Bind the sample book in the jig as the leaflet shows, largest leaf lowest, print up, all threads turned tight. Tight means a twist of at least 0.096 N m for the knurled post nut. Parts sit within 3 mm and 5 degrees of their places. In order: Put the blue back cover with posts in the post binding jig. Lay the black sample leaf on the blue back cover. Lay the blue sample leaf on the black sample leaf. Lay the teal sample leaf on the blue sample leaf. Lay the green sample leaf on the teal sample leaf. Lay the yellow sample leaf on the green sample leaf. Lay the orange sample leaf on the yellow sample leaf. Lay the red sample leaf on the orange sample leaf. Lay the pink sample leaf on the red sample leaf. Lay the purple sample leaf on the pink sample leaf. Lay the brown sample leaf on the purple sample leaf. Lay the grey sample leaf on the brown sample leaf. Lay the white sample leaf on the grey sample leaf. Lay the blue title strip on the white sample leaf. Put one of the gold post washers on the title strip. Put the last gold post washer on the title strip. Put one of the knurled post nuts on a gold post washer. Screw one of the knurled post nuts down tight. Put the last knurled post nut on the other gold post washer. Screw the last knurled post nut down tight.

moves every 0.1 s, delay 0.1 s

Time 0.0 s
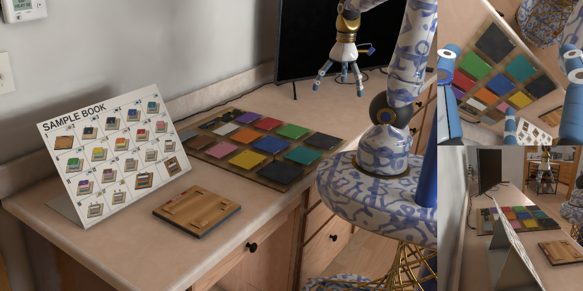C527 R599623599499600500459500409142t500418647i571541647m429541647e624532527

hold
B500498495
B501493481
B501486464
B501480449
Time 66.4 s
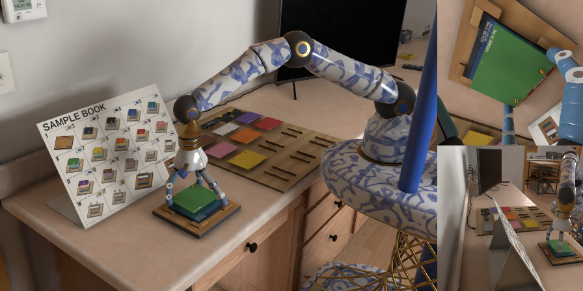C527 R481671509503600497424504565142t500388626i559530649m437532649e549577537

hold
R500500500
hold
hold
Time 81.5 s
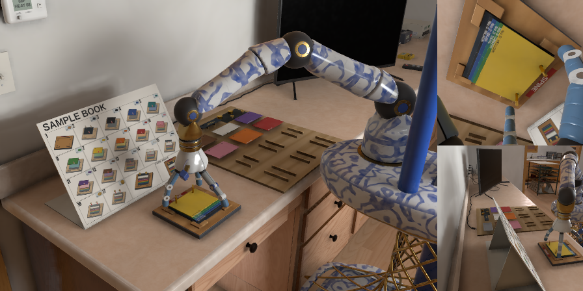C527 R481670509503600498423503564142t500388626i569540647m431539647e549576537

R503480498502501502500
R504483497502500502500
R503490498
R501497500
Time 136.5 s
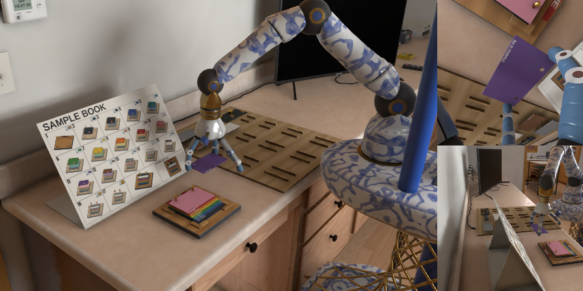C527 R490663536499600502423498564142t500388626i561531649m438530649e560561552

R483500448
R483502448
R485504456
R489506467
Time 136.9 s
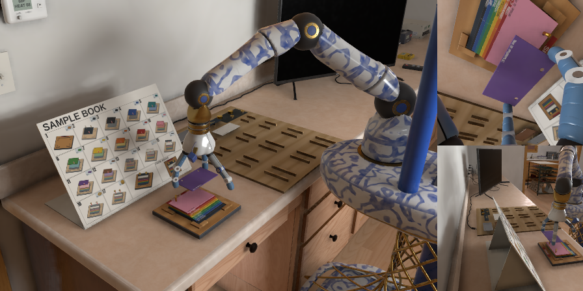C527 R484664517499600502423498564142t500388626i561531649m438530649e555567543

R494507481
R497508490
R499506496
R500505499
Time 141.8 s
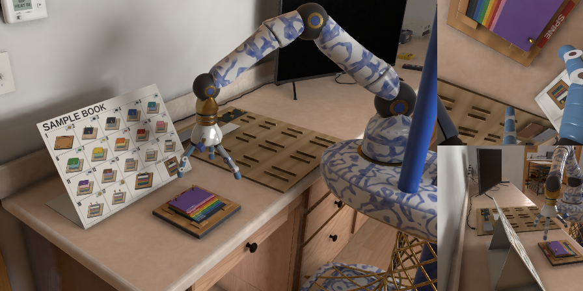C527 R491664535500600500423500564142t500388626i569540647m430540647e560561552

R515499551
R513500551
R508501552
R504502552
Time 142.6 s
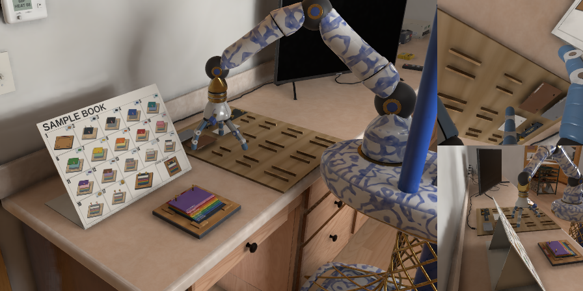C527 R496665583500600500424501565142t500388626i569540646m430540647e566563576

R481505545501501500500
R482504539
R486503531
R490503523
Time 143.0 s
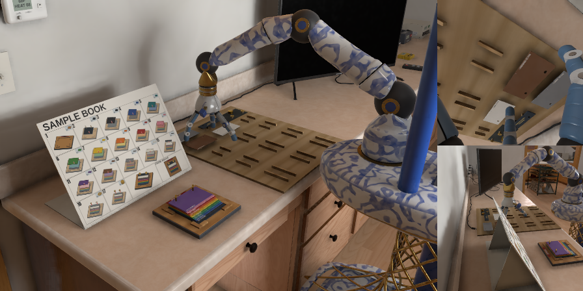C527 R490667600501600500424501565142t500388626i569540646m430540647e561573581

R495502512
hold
hold
hold
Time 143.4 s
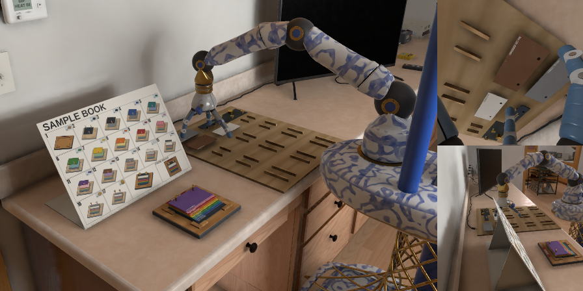C527 R487668606501600500424501565142t500388626i569540646m430540647e560578584

R499510499
R499519499500499501500
R500520499
R501516500
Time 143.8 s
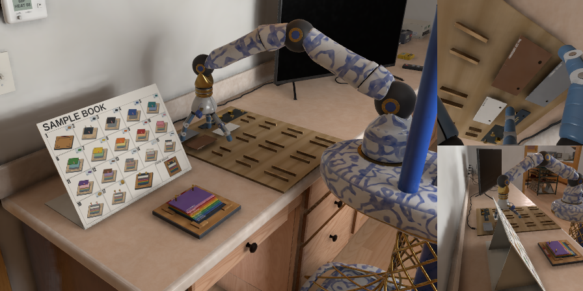C527 R487673606500600500424500564142t500388626i569540646m430540647e559580584

R500512500
R500509500
R500505500
hold
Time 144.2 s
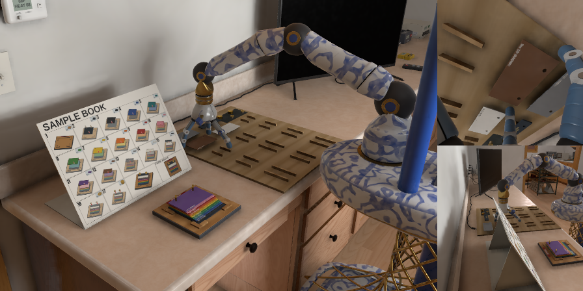C527 R487678606500600500424500564142t500388626i569540646m430540647e558582584

hold
hold
Ri493496501m504498500
Ri486492504m512493503
Ri486492503m512493503
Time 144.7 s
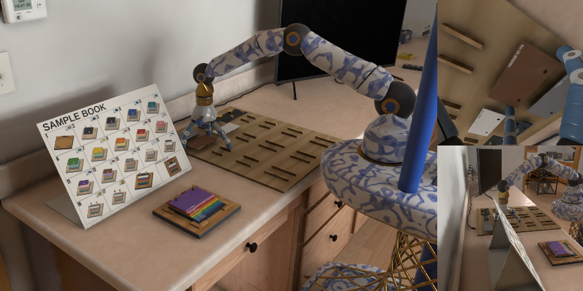C527 R487678606500600500424500564142t500388626i565538647m433539647e558582584

Ri488493502m512493502
Ri485492502m516493503
Ri480492502m518493503
Ri479495502m517495503
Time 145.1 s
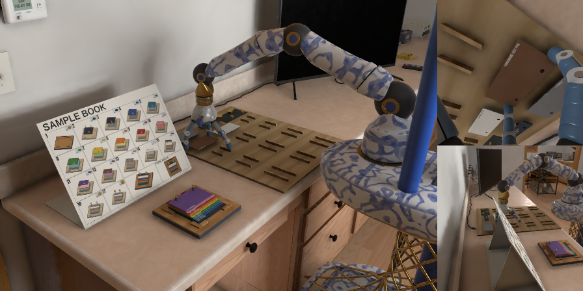C527 R487678606500600500424500564142t500388626i560531649m438532649e558582584

Rm516497503
Ri481498502m517497503
Rm518497503
hold
hold
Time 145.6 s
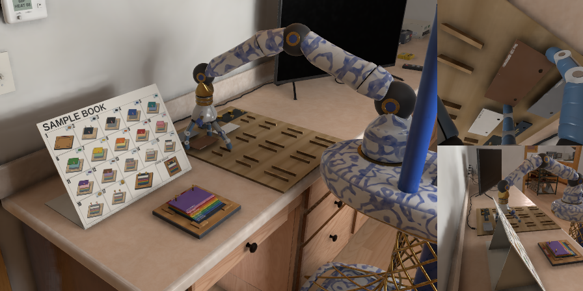C527 R487678606500600500424500564142t500388626i559529649m436532649e558582584

R500494500
R500487500
R501481500
R500477500
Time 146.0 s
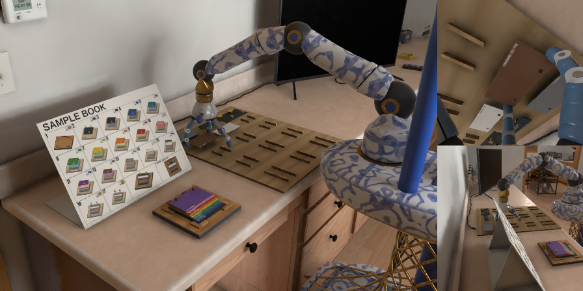C527 R487673606500600500423499564142t500388626i559530649m436532649e559579584

R500477500e505492501
R500480500
R500487500
hold
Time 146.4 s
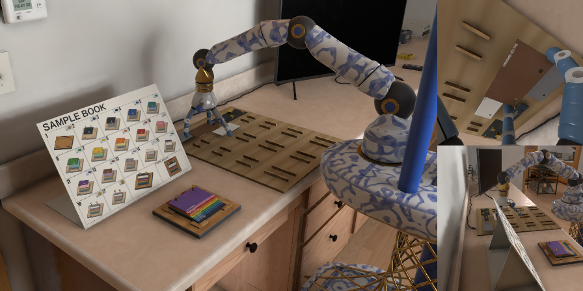C527 R487665606500600500424499564142t500388626i559530649m436532649e561576584

hold
hold
R506499489
R511499477
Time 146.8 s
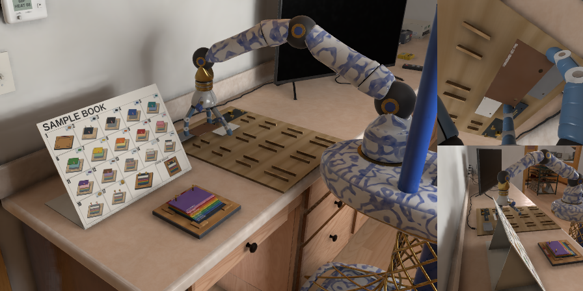C527 R487665605500600500424500564142t500388626i559530649m436532649e561576584

R516497466
R519497458
R519497454
R517497452
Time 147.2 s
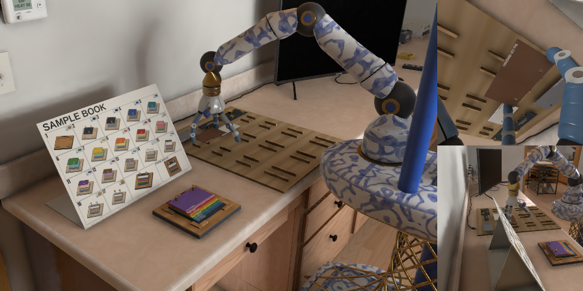C527 R494664589499600501423499564142t500388626i559530649m436532649e565566578

R513497451
R508497450
R502498449
R497499449
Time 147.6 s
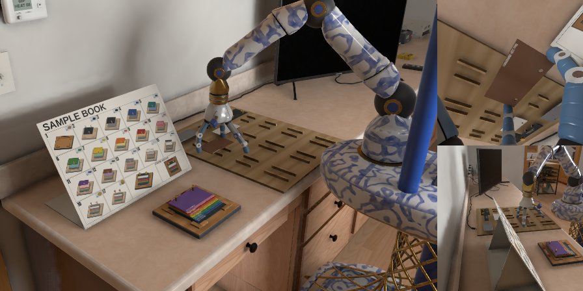C527 R499663568499600501424499565142t500388626i559530649m436532649e568557568

R492500450500500499500
R487499452
R484500452e485510481
R483500452e485512481
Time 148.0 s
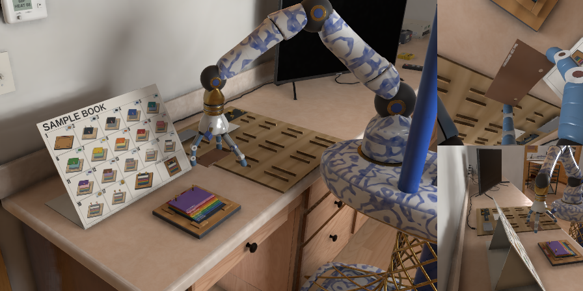C527 R493663544501600501424500565142t500388626i559530649m436532649e562559556

R483500453
R483500452
R483501453
R484503455
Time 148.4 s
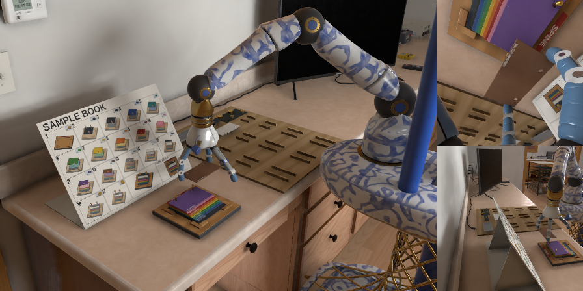C527 R487663525501600501424500565142t500388626i559530649m436532649e557564548

R486505461
R489507471
R494507482
R497507491
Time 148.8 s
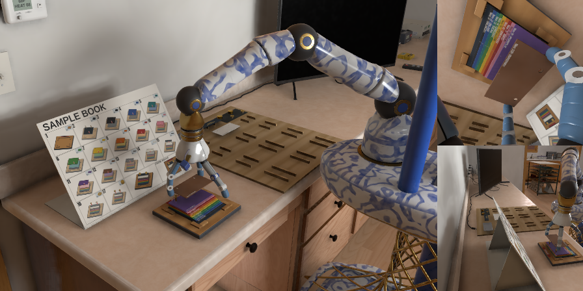C527 R481666510501600501424500565142t500388626i559530649m436532649e551573538

R499506497
R500505500
R500504500500501500500
R500503500
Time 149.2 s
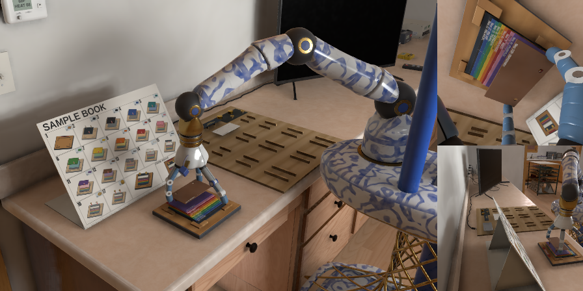C527 R481668509501600501424500565142t500388626i559530649m436532649e550575537

R500503500
R500503501
hold
hold
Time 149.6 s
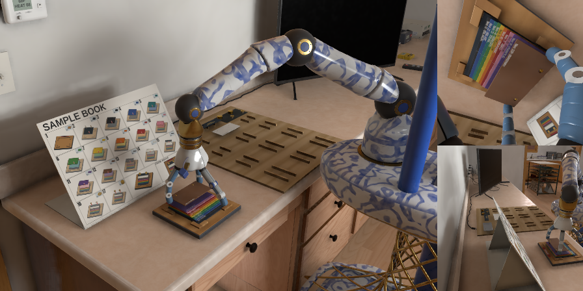C527 R480670509501600501424500565142t500388626i559530649m436532649e549576537

hold
R500501500
R500503500
R500504500
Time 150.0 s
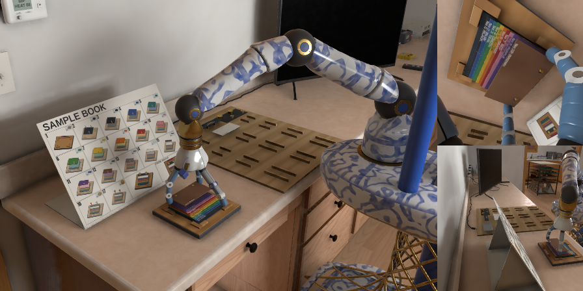C527 R480670509501600501424500565142t500388626i559530649m436532649e549576537

R500503500
R500502500
hold
hold
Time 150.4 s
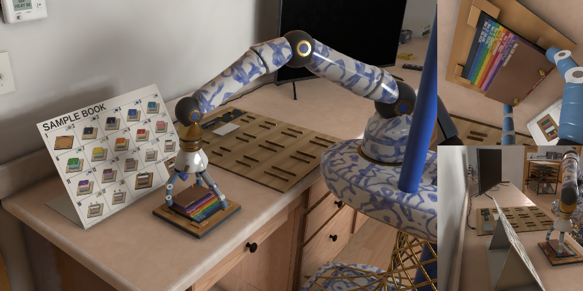C527 R480671509501600501424500565142t500388626i559530649m436532649e549577536

R501500500
hold
hold
Ri504503500m498501501
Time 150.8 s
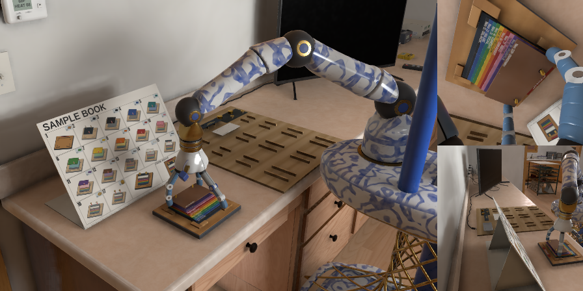C527 R480672509501600501424500565142t500388626i559530649m436532649e549577536

Ri501500502m500500502
Ri499499502m502499502
Ri498498502m500500501
Ri500500501m497502500
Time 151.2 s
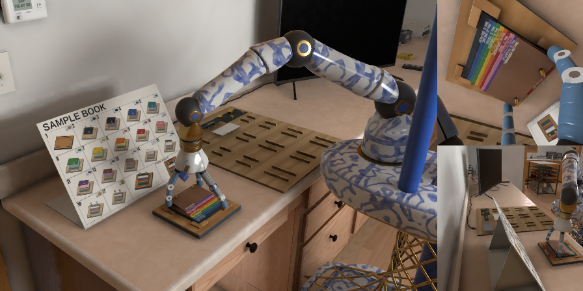C527 R480672509501600501424500565142t500388626i561531651m435532650e549577536

Ri503502500m494504498
Ri507505498m494504497
Ri508507497m497504498
Ri506507497m500503499
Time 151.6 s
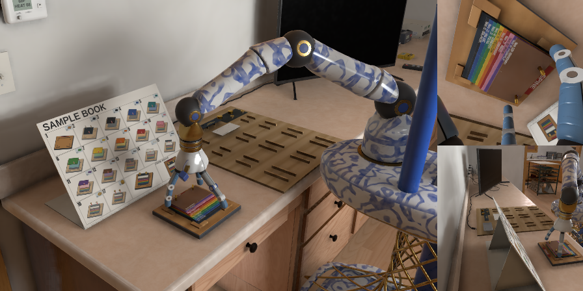C527 R480672509501600501424500565142t500388626i567535650m429537648e549577536

Ri503505497m501503499
Rm501502499
hold
R500499500i500501499
R500494500
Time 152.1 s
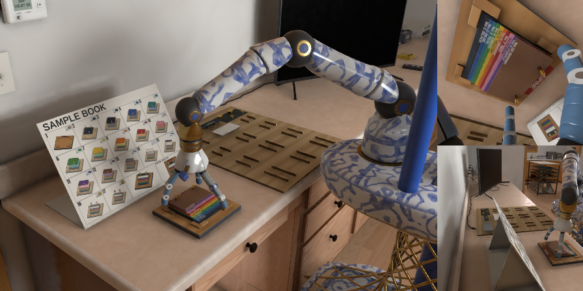C527 R480672509501600501424500565142t500388626i569539647m430539647e549577536

R501489500500499500500
R503483499499499501500
R505479498499499501500
R505485499
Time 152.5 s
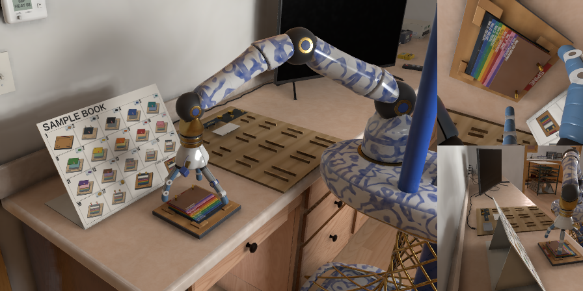C527 R481667509500600500424500564142t500388626i569540647m430540647e551574537

R502495499
hold
hold
R504499512
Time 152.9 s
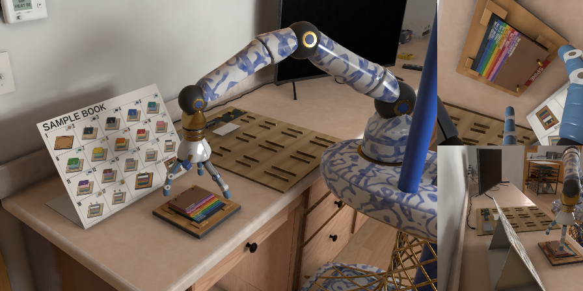C527 R482664508500600500423500564142t500388626i569540647m430540647e552571537

R508500525501500501500
R512499538
R515499544
R516499548501500500500e514483528
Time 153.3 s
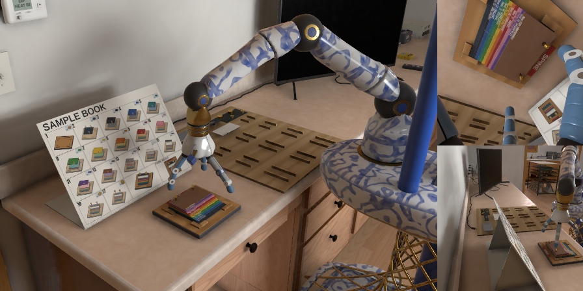C527 R486664520499600501423498564142t500388626i569540647m430540647e557564545

R516499549501500501500
R516500549
R517500549501500500500
R516500549501500500500
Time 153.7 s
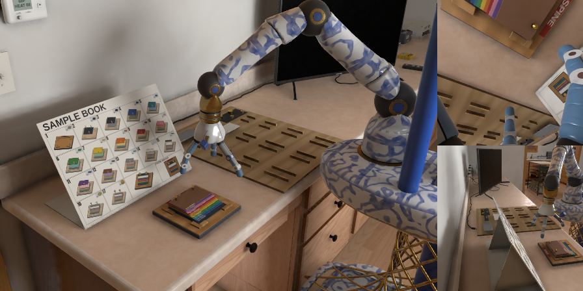C527 R493664542497600502423497564142t500388626i569540647m430540647e564558556

R515499550
R511500550501501501500
R507501551
R501502551501500500500
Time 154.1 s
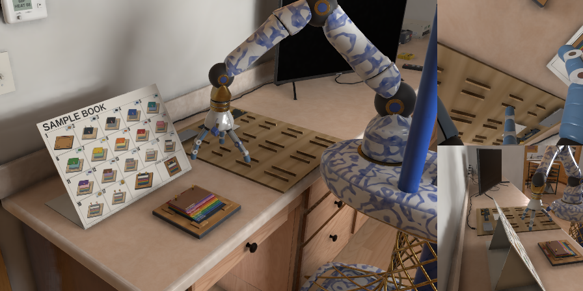C527 R499664561496600503423495564142t500388626i569540647m430540647e568555563

R494502550501500500500
R486503548502500501500
R479504546
R474505545501500501500
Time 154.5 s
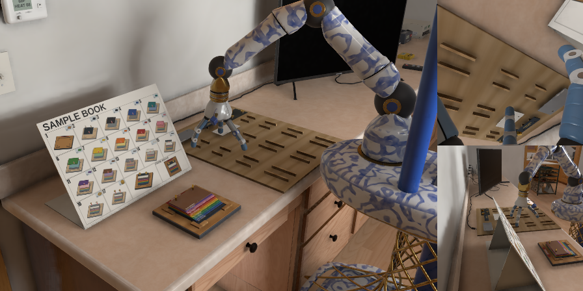C527 R496665582495600504423494564142t500388626i569540647m430540647e568559572

R471505542501500502500
R470505541502500502500
R469505540
R470505537502500502500
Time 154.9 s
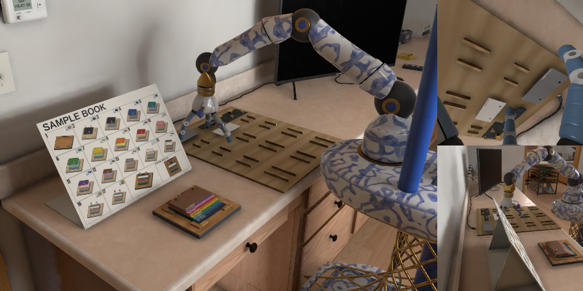C527 R483667604494600505423492564142t500388626i569540647m430540647e558577582

R473504533
R479503525
R485503518502501502500
R492501510
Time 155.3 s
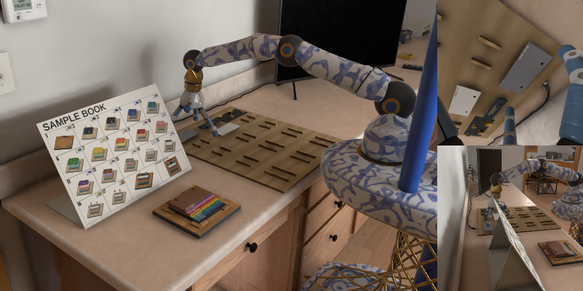C527 R474668616493600506423491564142t500388626i569540647m430540647e553593584

R497500503501500501500
R499500500
hold
R500501500
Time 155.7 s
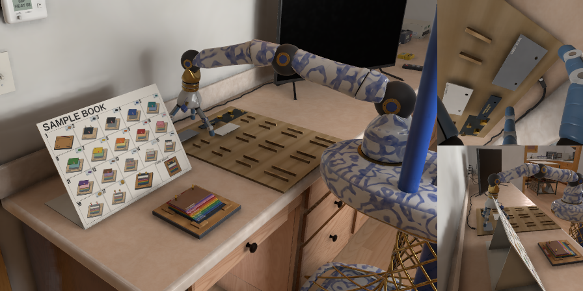C527 R472669619492599507424489564142t500388626i569540647m430540647e551597583

R500510500
R500519499
R500520499
R500516500
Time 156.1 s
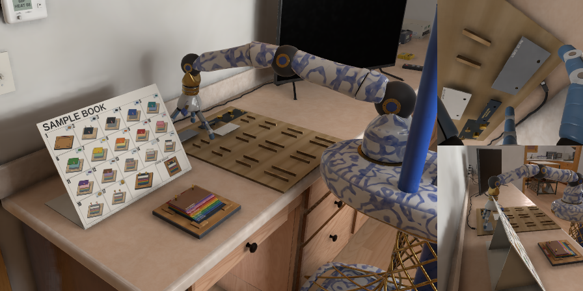C527 R471674619492599507424489564142t500388626i569540647m430540647e551599584

R500513500
R500508500
R500504500
hold
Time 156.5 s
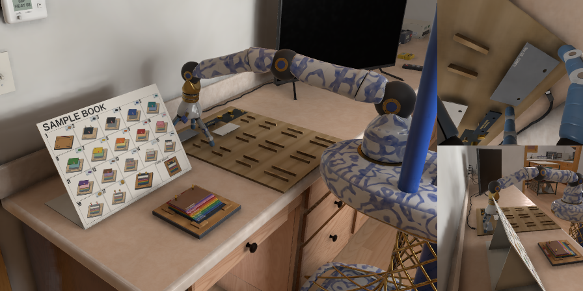C527 R471679619492599507424489564142t500388626i569540647m430540647e551601584

hold
hold
Ri493496501m504498500
Ri487492504m512494503
Ri487492503m512494503
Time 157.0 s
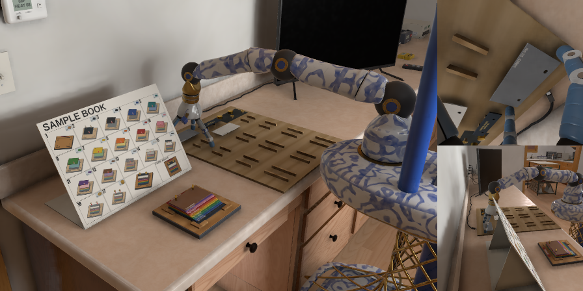C527 R471679619492599507424489564142t500388626i565538647m433538647e551602584

Ri488493502m512494502
Ri486494502m515493503
Ri481494502m516493503
Ri478495502m516495503
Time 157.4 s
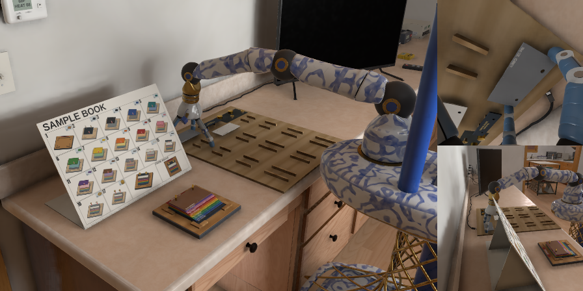C527 R471679619492599507424489564142t500388626i561531649m438533649e551601584

Rm515497502
Rm516498502
Ri480496502
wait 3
R500494500
R500488500
